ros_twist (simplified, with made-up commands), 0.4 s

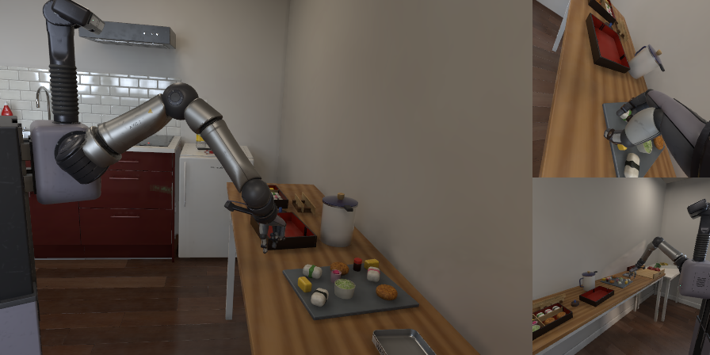R 490 -393 122, 0 0 -100, 93 36 0, 17, tips 12 18 105, 12 60 106, 5 37 62, -9 34 55. Base. Camera -61 -1165 557, 54 80 -25, 84 -55 7

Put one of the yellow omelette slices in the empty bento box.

twist: {linear: {x: 0.000, y: 0.001, z: 0.000}, angular: {x: 0.00, y: 0.00, z: 0.00}}
gripper: {position: 0.017}
thumb: {thumb_x: 0.000, thumb_y: 0.000, thumb_z: 0.000}
index: {index_x: 0.000, index_y: 0.000, index_z: 0.000}
middle: {middle_x: 0.000, middle_y: 0.000, middle_z: 0.000}
ring: {ring_x: 0.000, ring_y: 0.000, ring_z: 0.000}
cmd_vel: {linear: {x: 0.010, y: -0.323}, angular: {z: 0.399}}
